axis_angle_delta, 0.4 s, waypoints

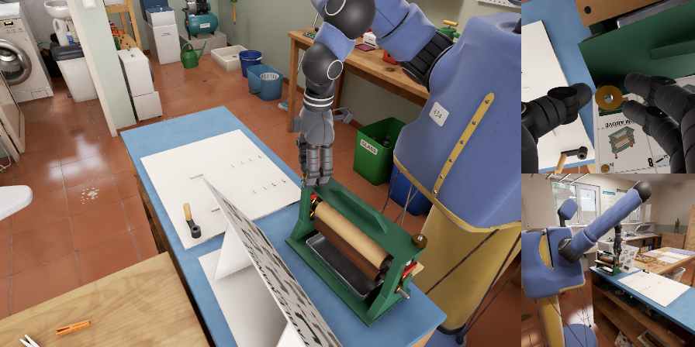R 555 22 1110, 0 -1 -100, 7 100 -1, 31, tips 0 -28 177, 15 25 178, -15 26 178. Base. Camera 831 580 1595, -21 -75 -62, -96 27 0

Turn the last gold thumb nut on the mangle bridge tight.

position: 0.1 0.0 -0.1; rotation: -0.01 0.01 1.00 46.2; gripper: 3.1; thumb: 0.0 0.0 0.0; index: 0.0 0.0 0.0; middle: 0.0 0.0 0.0
base: 0.0 0.0 0.0
